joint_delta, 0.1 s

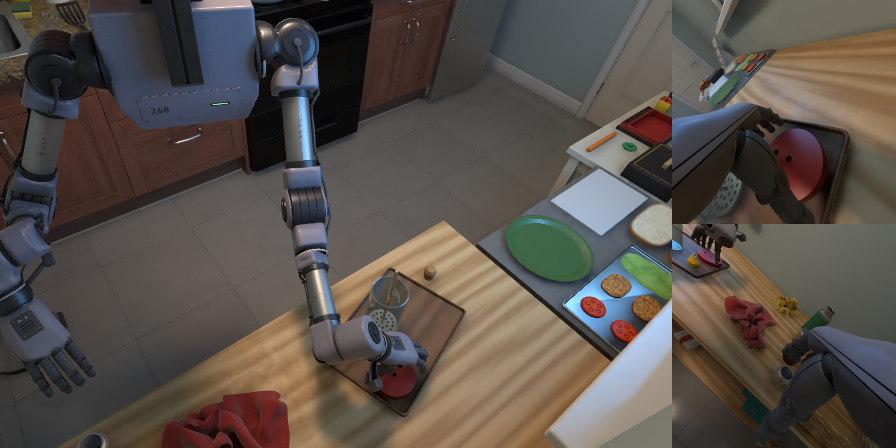R joints 0 28 128 40 -86 -8, 440 -300 198, 0 0 -100, 86 50 0, 96, tips 15 -12 123, 26 105 124, 5 106 125, -16 106 122, -40 102 103. L joints 35 -4 42 -41 -81 100, 579 333 32, 0 0 -100, 0 -100 0, 96, tips 15 20 119, 27 -113 120, 5 -114 121, -17 -114 117, -41 -106 101. Torso joints 553. Base. Camera 927 12 998, -63 25 -74, 30 95 7

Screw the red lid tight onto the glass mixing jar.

Rt500500500i500500500m500500500r500500500 L504501476499517514500t500501500i500500500m500500500r499500500l499497498
